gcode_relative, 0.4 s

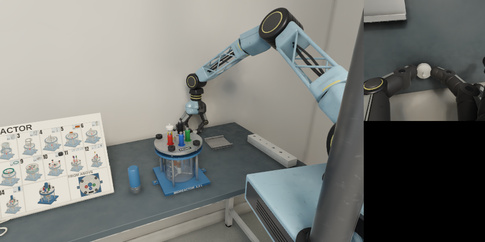R 832 215 29, 0 5 -100, 0 100 5, 21, tips 0 -24 175, 30 108 169, 0 20 177, -30 107 171. Base. Camera -278 473 535, 92 -15 -37, -18 -98 -4

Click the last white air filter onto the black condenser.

G91 G1 X-36.3 Y2.3 Z36.9 A0.0 B0.0 C0.0 S6.2
M100 (index) 0.0 -7.1 4.5
